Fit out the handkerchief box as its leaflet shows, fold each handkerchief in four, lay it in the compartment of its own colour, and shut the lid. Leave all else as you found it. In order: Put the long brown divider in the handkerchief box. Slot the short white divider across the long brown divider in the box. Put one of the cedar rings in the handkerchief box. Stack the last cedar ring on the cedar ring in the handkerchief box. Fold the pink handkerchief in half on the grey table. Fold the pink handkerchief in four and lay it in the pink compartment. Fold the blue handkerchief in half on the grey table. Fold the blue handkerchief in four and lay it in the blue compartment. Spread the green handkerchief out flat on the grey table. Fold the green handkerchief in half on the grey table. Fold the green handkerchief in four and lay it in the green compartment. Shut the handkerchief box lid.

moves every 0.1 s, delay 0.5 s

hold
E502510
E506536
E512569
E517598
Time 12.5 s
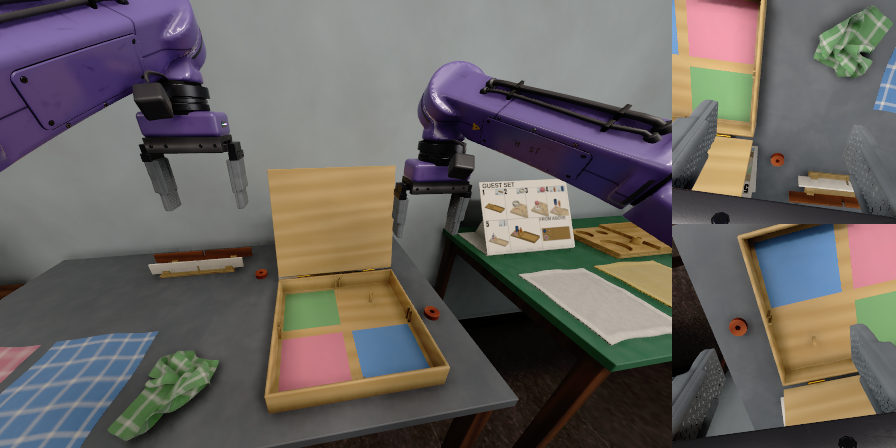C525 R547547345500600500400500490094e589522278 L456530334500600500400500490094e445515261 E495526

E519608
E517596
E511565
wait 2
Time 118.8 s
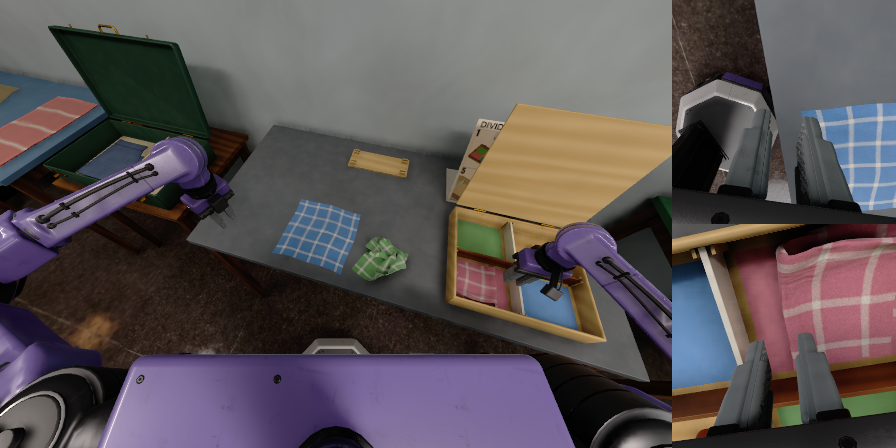C557 R631653305500600500405500531022e636586222 L432627339500600500560500580022e379571273 E500557

R435496525500474500500 L520515514500496500500
R430505527500472501500 L523517516500495500500
R429510527500471501504 L524519518500495500503
R429511527500471501500 L526520519500494500500
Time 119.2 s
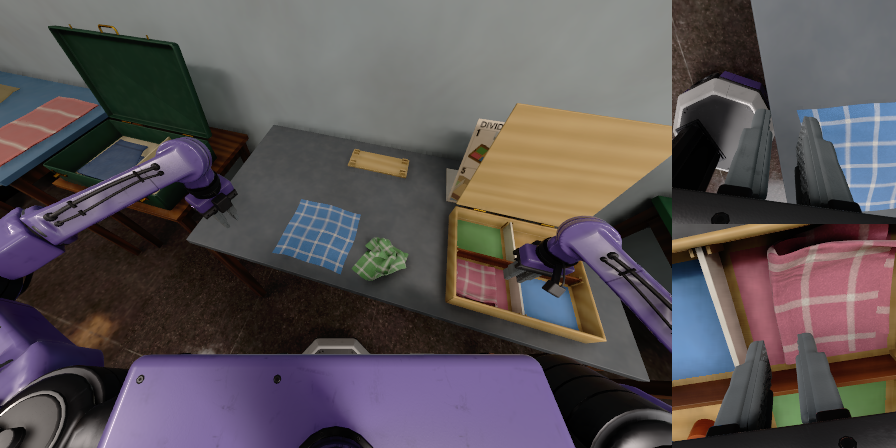C557 R627647306500600500404500528022e636586223 L433629340500600500559500581022e380571275 E500557

R429511528500471501500 L527521520500494500500
R429511528500471500500 L527521520500494500500
R428512528500470501504 L527521520501494500504e523513523
R428512528500470501500 L528521520501494500500
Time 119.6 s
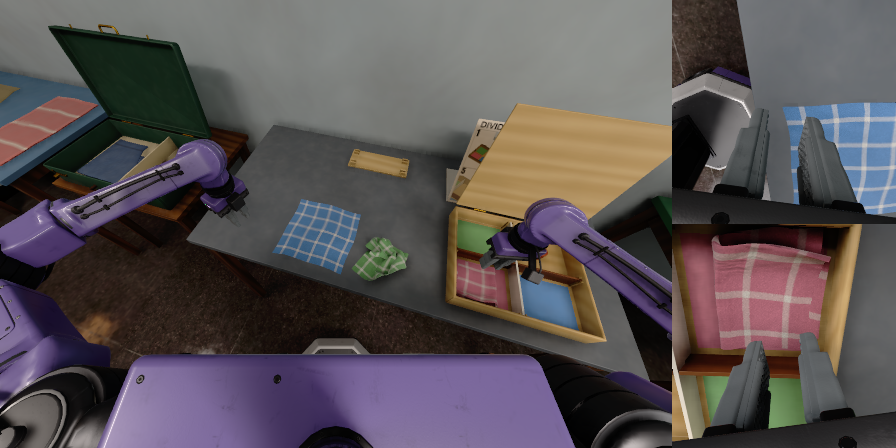C557 R609644313501600500400501505025e640578236 L439633344500600500555500583025e384573281 E500557

R427512528500470501500e455486572 L528521520501494500500
R427512528501471501500 L528521519500494500500
R427512528501471501500 L528521519500494499503
R427511528501471501500 L527520519500494499500
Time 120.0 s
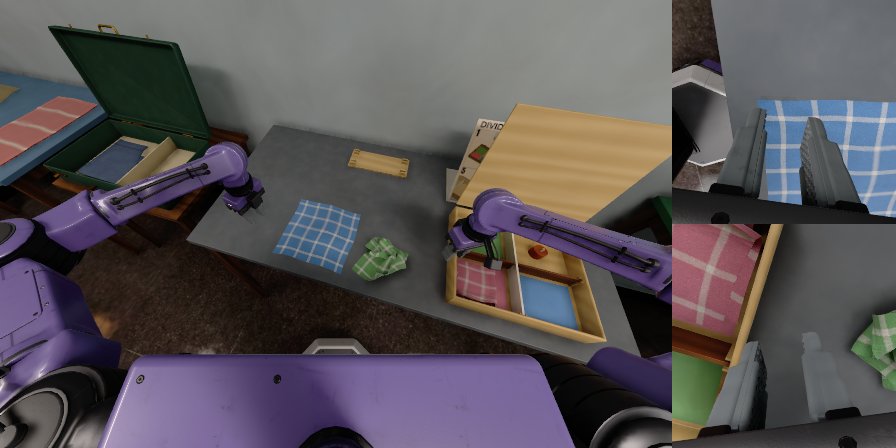C557 R587647322501600500403501474029e637564261 L447640350500600499550501587028e390575290 E500557

R427511528500470502503e442511548 L525519518501495500500
R427510528501470501500e441516542 L523518516501495500500
R429511527500471501500 L521515514501496500500
R433510526501473501500 L519513513501496500500
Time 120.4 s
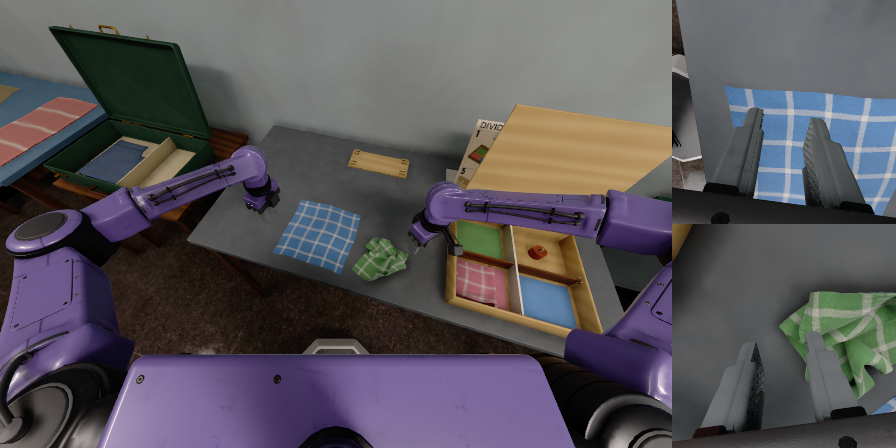C557 R566651331501600499416501445033e624558285 L456647356499600500544501590032e399579297 E500557

R442509523501477501500 L516510511500497500503
R453507519501481501500e459515515 L513509509500497500500
R468504513501487501500e473513509 L510507506
R482502507
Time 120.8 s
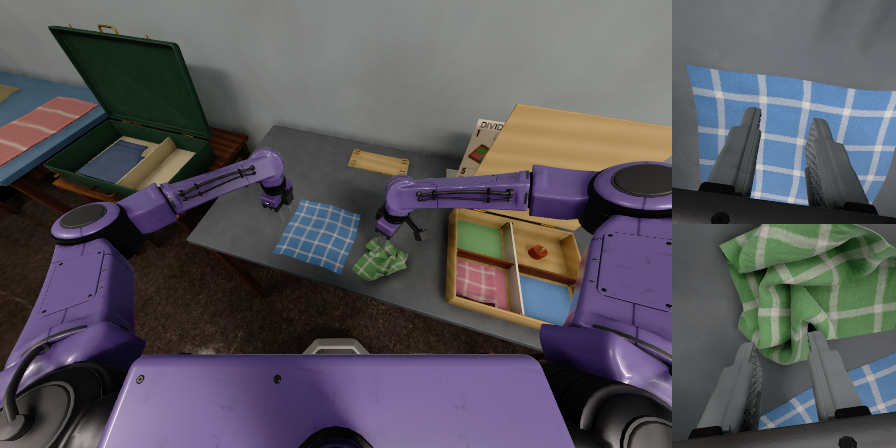C557 R543654339501600499438500422036e606560301 L464653362500600499539501592035e407582302 E500557

hold
hold
R500500501
hold
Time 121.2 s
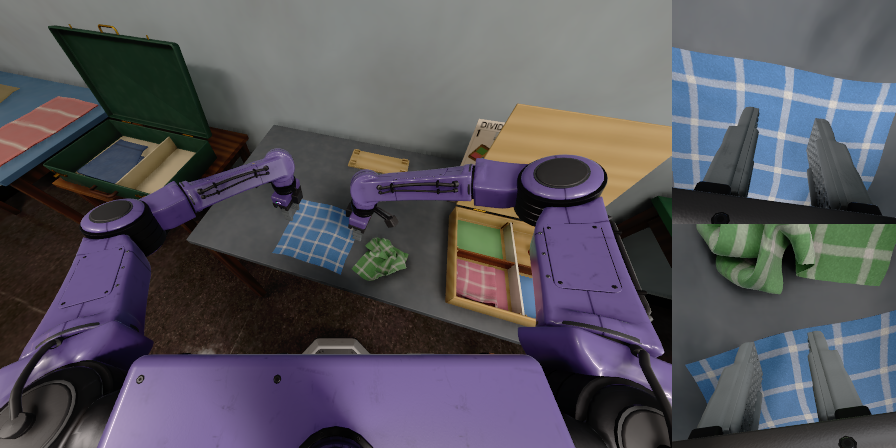C557 R524657346501600499460500408036e589565309 L470657365500600499535501594038e414584305 E500557

hold
hold
hold
R498509500 L497509499500499500500
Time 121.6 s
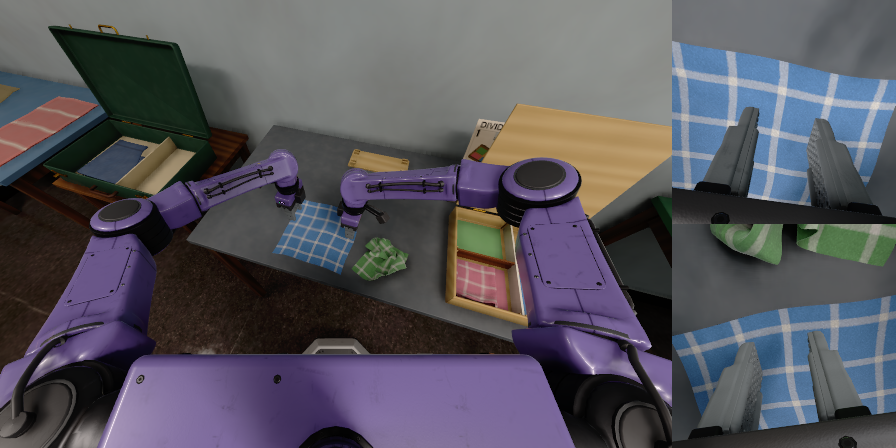C557 R520658348500600500466500406036e585567311 L471658366500600500534500594038e416584306 E500557

R495518499500499500500 L494519498
R492531499 L491531497500498500500e498515495
R491537499500498501500 L490538497e499519494
R493538499 L492538498
R495534499 L494535498
R498525499 L497525499
R499516500 L499517499
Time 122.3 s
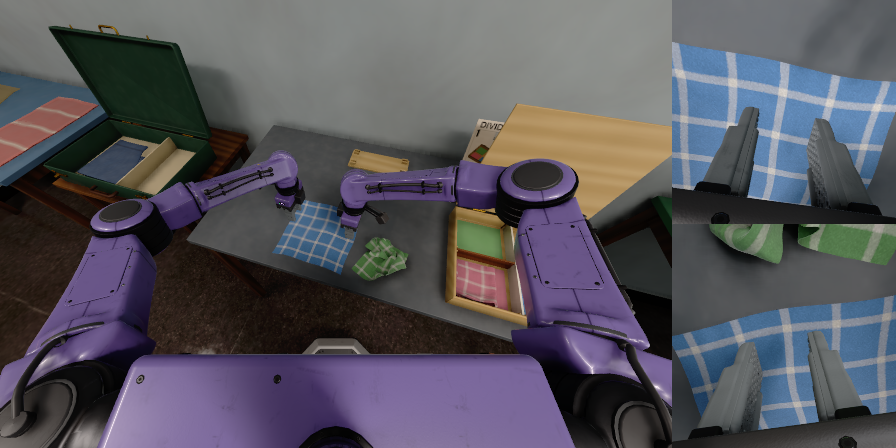C557 R519660349500600500466500406036e584568311 L471660366500600500534500594038e416585306 E500557

R500509499 L500508500
hold
hold
hold
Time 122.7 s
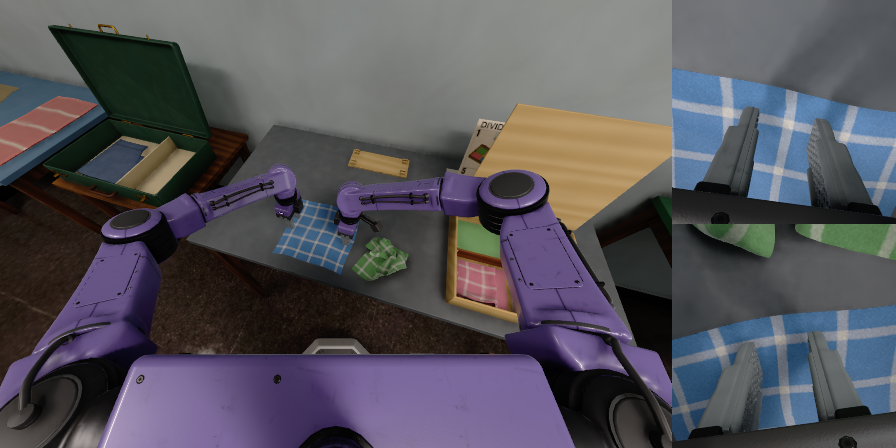C557 R517671348500600500468500405036e581575312 L468671365500600500532500595038e416590305 E500557

L500502500
R500502500499500500490 L500503500500500500490
R501502500 L499503500500500500490
R501502500500500500490 L499503500500500500490
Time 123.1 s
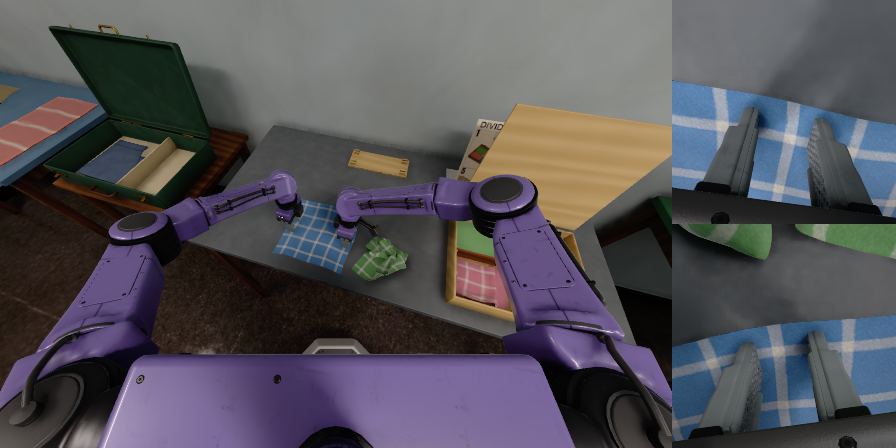C557 R517675349499600500468500405036e579577312 L468675366500600500532500595038e417592305 E500557

R501502500500500500490 L499503500500500500490
R500502500500500500492 L500503500500500500490
R501502500500500500492 L500503500500500500491
L499503501500500500493
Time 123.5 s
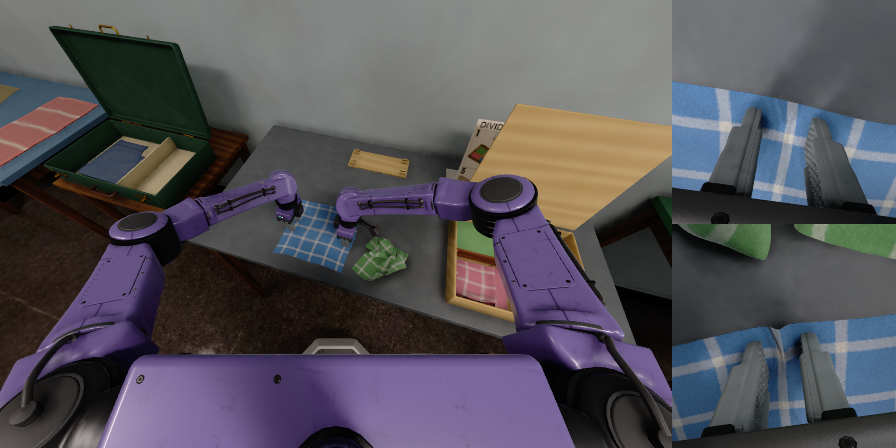C557 R517675349500600500468500405027e579577312 L468675366500600500532500595028e417592305 E500557

R501502500500500500495 L500503501500500499495
R500502501 L500503500
hold
hold
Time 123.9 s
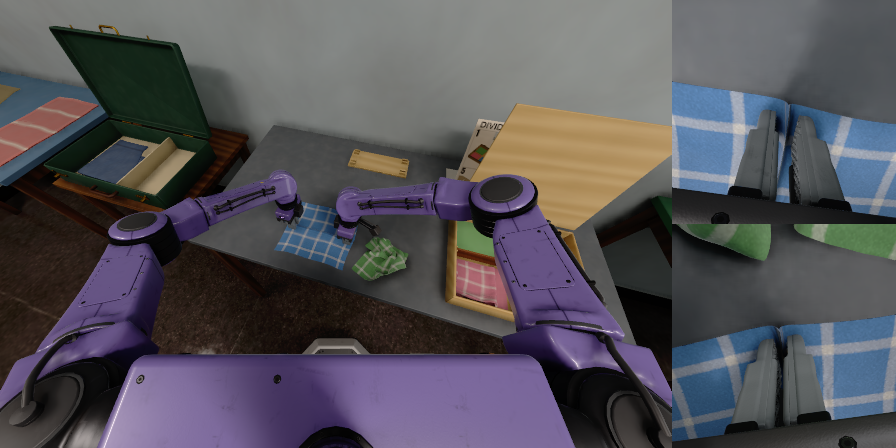C557 R517675349500600500468500405008e579577312 L468675366500600500532500595010e417592305 E500557

hold
R501492502e504500500 L501493502
R502481504 L502482504
R503467507 L504466507
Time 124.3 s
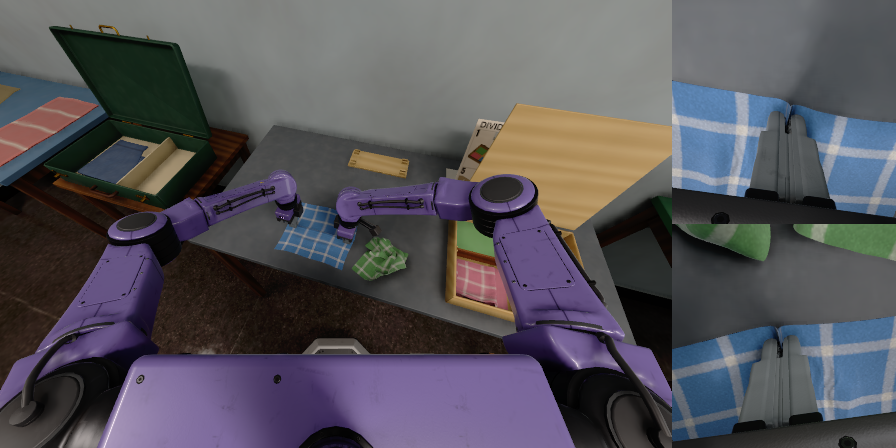C557 R517675349500600500468500405002e579577312 L468675366500600501532499595002e417592305 E500557

R505455510 L506454509e499481505
R506451512 L508449511e504479508
R508449516 L510449515e510482509
R510452521 L513451521
R511454525e506482498 L514454524
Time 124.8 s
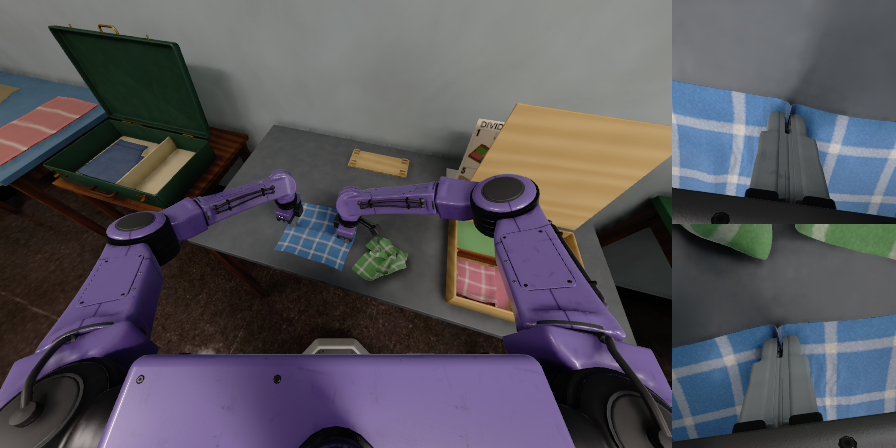C557 R517673348500600500468500405002e580576312 L468673365500600500532499595002e416591305 E500557

R512461525e505488498 L514460524
R510469520 L512468519
R505484507 L507484506
R499498492 L500498492
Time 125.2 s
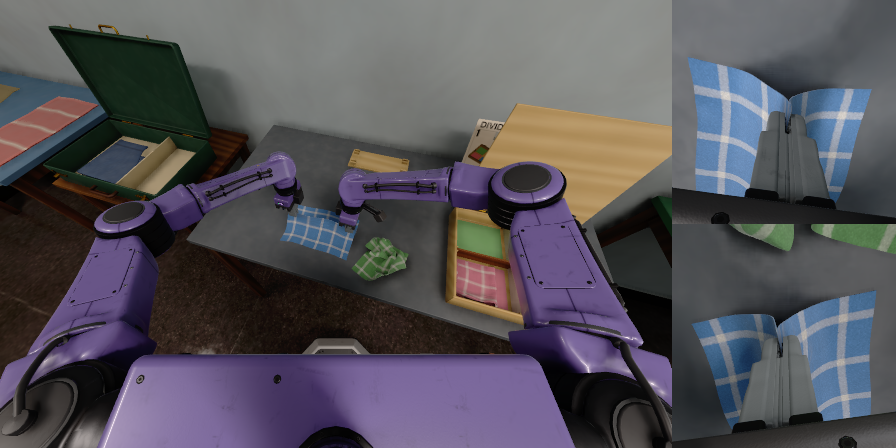C557 R519659352499600501468500405002e583568312 L470659369500600501532499595002e417585307 E500557

R493510479 L493510479
R490515471 L489515471501499500500
R488517467502500499500 L489517466502499499500e466507485
R488518464503500499500 L488518464503500499500e464508482
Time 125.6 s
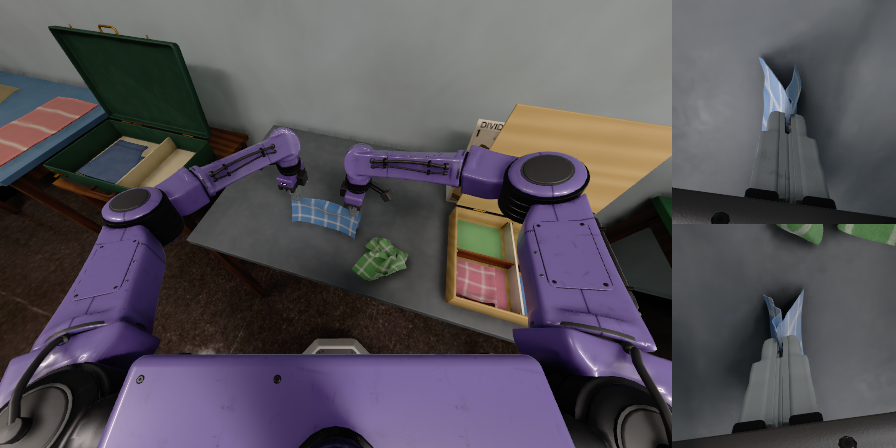C557 R522646359499600500468500405002e585564311 L474646376500600500532500595002e423580310 E500557

R488519464505500498500 L489519464505500498500e463509479
R489520465507500498500e496499501 L489520465507500498500e464510477
R489521466509500497500e492499502 L489522466509500497500e464509475
R490522468511500497500e488500502 L489523468510500496500e467510474
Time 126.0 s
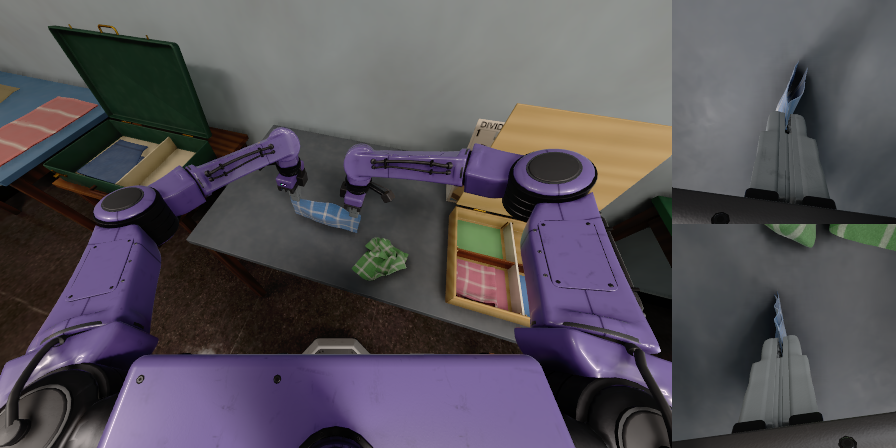C557 R521647356500600500468500405002e586562310 L473646372500600501532499595002e419579308 E500557

R490523470512500496500e483499503 L490523470512500496500e468510472
R491524472513500496500e478500504 L490524472513500495500
R491523474514500496500e475501504 L491524473513500495500
R492523475514500496500e471504504 L492524475513500495500
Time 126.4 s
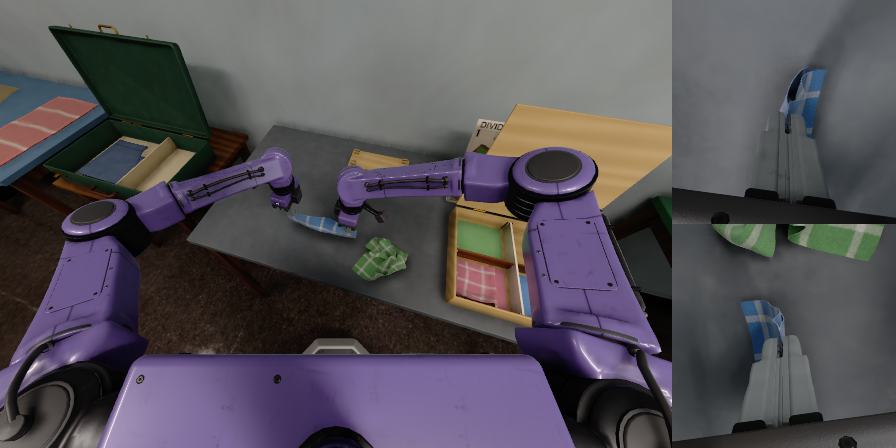C557 R517653345502600505468505405002e585562310 L470652361502600506532494595002e408582302 E500557

R492522477513500496500e471507504 L493523478512500496500
R493522480512500496500e469508503 L494522480512500496500
R494521482511500496500e469510502 L495521482511500496500
R495520484510500496510e472510501 L495519484511501497509
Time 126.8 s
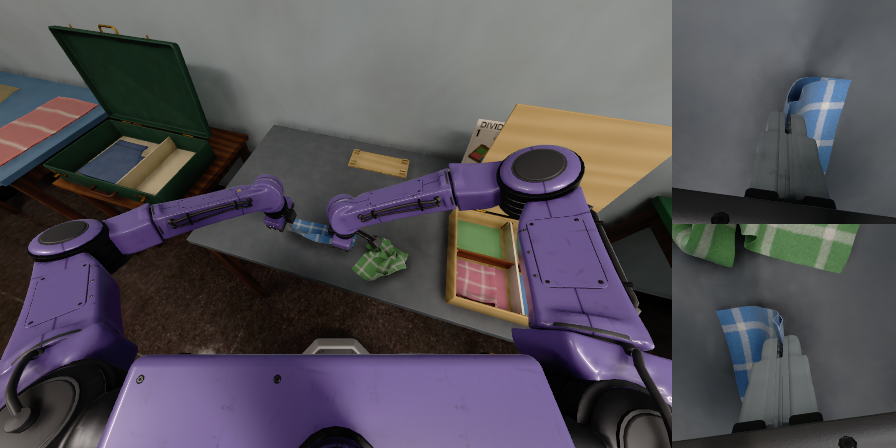C557 R514660335506598517468518407002e581561311 L466660352506598518531481593002e397585294 E500557

R496513488507500497509 L496513488
R497507492504500499510 L498507492504500499511
L499502495
R500501497 L500500496
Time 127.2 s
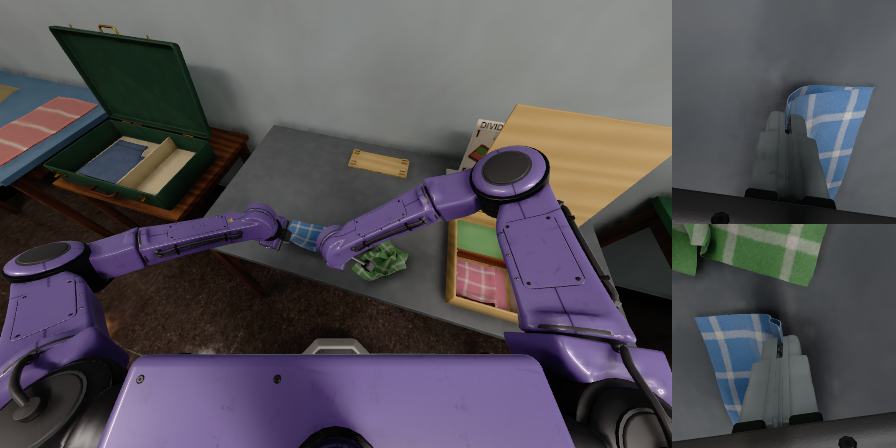C557 R512667328510595531469533411002e572563313 L464667345510594531530467590002e391589286 E500557

R499498494 L498498494
R497495490 L497495490
R496489487 L495490488
R496484488499500500500 L496484488499501500500
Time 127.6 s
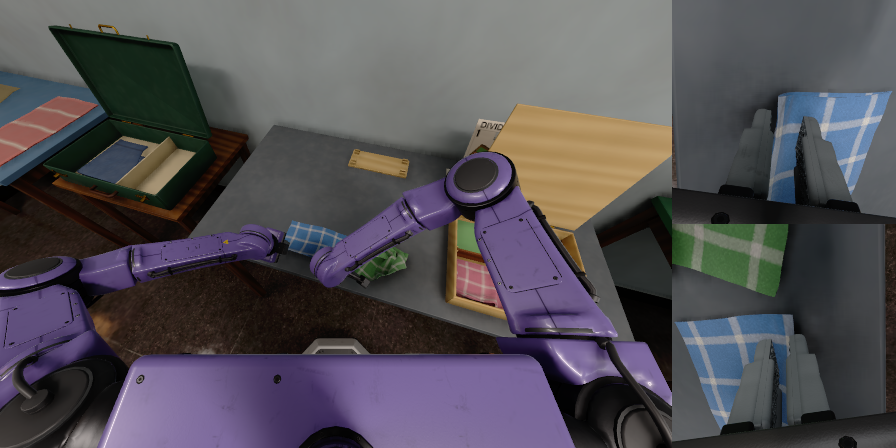C557 R510672324513591539471542414021e565566313 L463672341513591540529458586021e387591281 E500557

R497480490498500500500 L497480491498500501500
R498479494497500501500 L498479493497500501500
R499485496e507491499 L500485496497500501500
Re507496500
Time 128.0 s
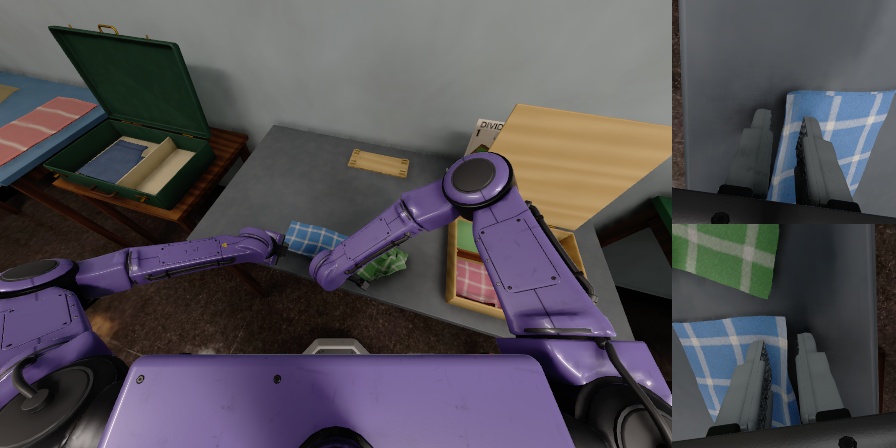C557 R510672322513591540471542414022e564565313 L462671339513591540529458586021e386590279 E500557

hold
L500499500
R500500500
hold
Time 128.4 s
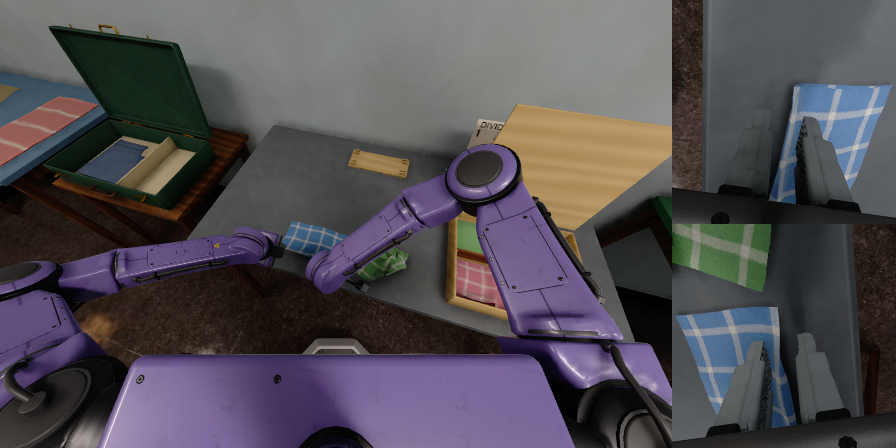C557 R509666319513591538471540413022e564561312 L461666335513591539529459587021e384587277 E500557

R500494500498500500500 L500495500499500500500
R500485501495500502500 L500486500496500501500
R499476504491502503505 L496475502492500503500
R497472508488506505500 L491463503487500504500
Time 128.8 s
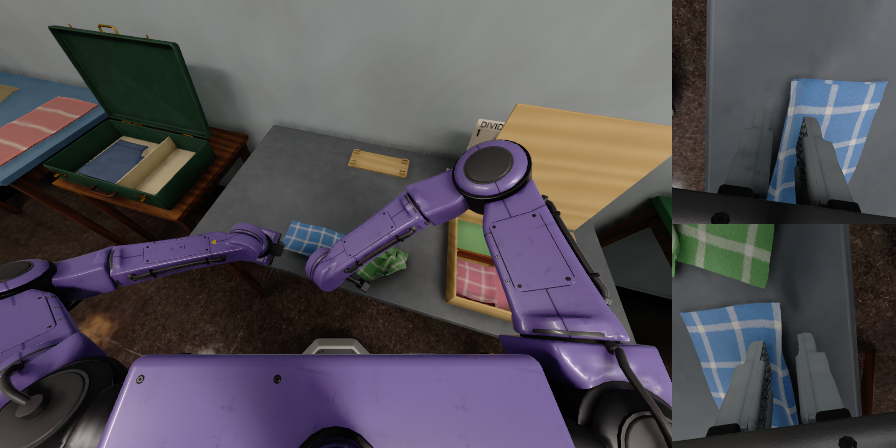C557 R508664318512592537470539413022e565560312 L461664335513592537529461587021e384586277 E500557

R494474513488515506514e518492498 L482455504485500505500e498480503
R491481517490526506500e508496499 L470451504484500505500
R488489519492536506514e496500500 L459450504485500505500
R486495521493542505500e488503501 L451451505486500505500
R484499523494544505514e485505501 L449453505487500504500
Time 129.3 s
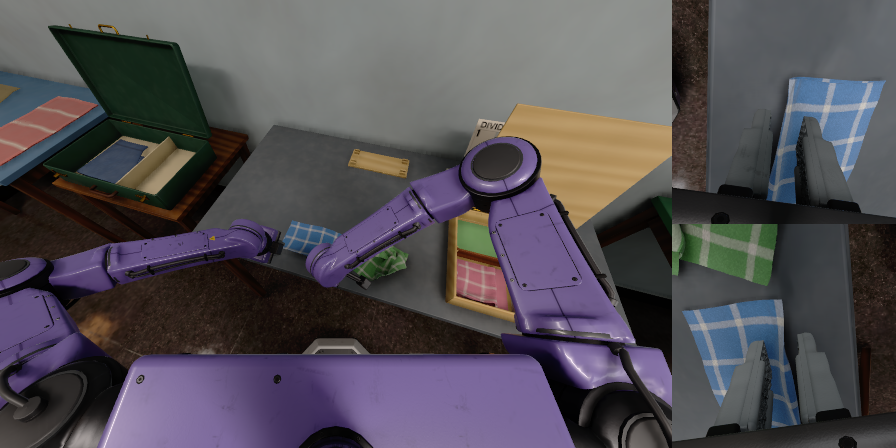C557 R509661319511594533470535412027e568558312 L461661335512593534530464588021e384585278 E500557

R484501524494544505500e483509502 L451457505487500504500
R484502526495544506508e485508501 L457463504489500504500
R483502526497544507500e486509501 L466470504491500503500
R483503527499544507507e486507500 L475479503494500502500
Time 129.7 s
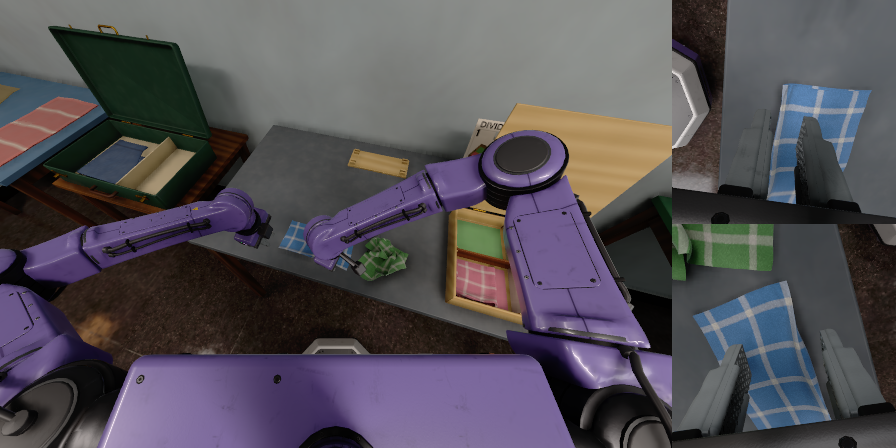C557 R506654323511597520449523417055e571556311 L453647336506598519531480593021e382578278 E500557

R482502527500543507500e487508500 L486488502496500501500
R483502526500542507507e487507500
R483502525500540507500e487508500 L498498500
R486502522500536507503
